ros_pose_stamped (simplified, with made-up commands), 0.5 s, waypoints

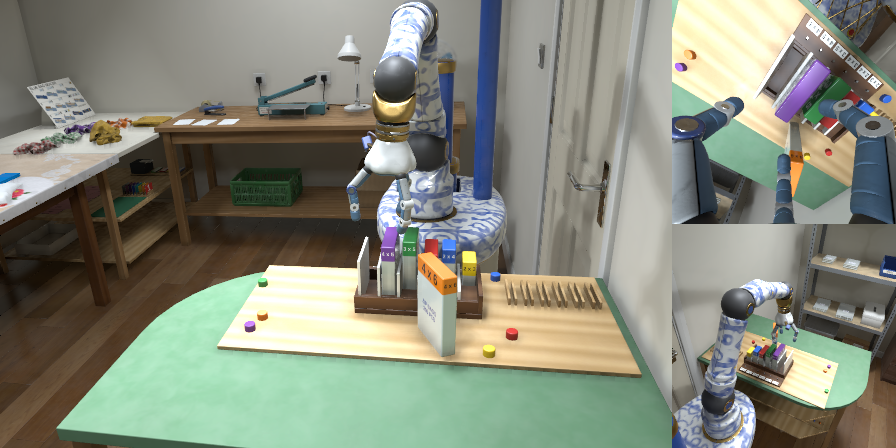R 495 -57 205, -2 -8 -100, -9 99 -8, 91, tips 0 -57 147, 44 25 147, -45 26 147. Base. Camera 1473 51 596, -91 -19 -38, -18 98 -5
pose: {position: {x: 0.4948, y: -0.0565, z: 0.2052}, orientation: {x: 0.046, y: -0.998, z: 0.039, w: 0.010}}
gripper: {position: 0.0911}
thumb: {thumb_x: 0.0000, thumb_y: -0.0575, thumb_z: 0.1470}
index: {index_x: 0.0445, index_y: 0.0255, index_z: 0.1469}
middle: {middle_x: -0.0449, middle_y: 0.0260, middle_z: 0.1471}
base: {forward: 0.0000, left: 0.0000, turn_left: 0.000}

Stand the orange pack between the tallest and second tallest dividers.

pose: {position: {x: 0.5352, y: -0.0184, z: 0.2139}, orientation: {x: 0.115, y: -0.993, z: 0.023, w: 0.006}}
gripper: {position: 0.0599}
thumb: {thumb_x: 0.0000, thumb_y: -0.0391, thumb_z: 0.1470}
index: {index_x: 0.0319, index_y: 0.0185, index_z: 0.1470}
middle: {middle_x: -0.0323, middle_y: 0.0187, middle_z: 0.1471}
base: {forward: 0.0000, left: -0.0001, turn_left: 0.000}
